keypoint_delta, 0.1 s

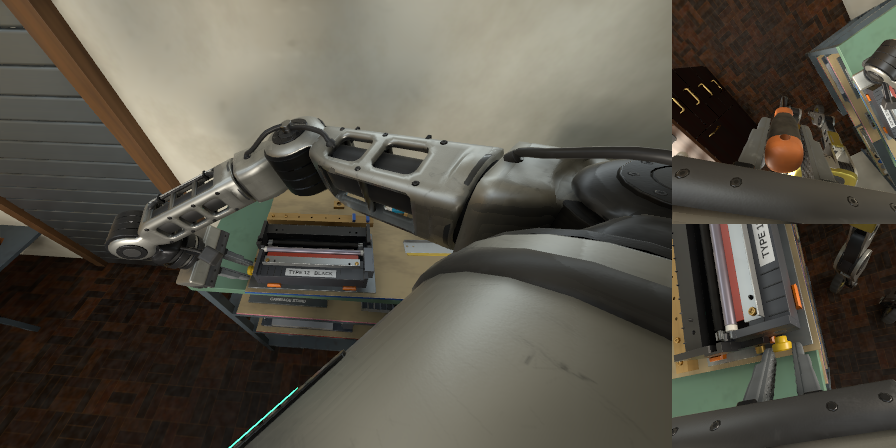R -207 461 238, 48 86 16, -5 21 -98, 20. L -379 133 7, 0 100 0, 79 0 61, 33. Base. Head -38 51. Camera 503, 0 78 63, 100 0 0

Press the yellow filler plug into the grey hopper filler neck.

R502499498498505481500497521 L500500500475499480526499520 B500500500
